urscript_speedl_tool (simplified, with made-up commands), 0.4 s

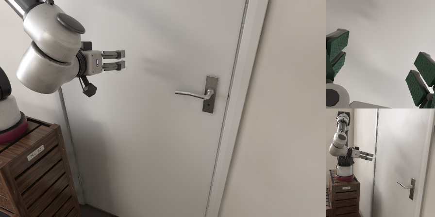R -160 244 669, 26 25 93, -96 7 26, 93. Camera 1417, 1 52 85, 100 -3 0

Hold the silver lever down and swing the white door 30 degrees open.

speedl(in_tool([0.023, -0.119, 0.055, -0.27, 0.28, -0.61]), a=5)
rq_move(84)
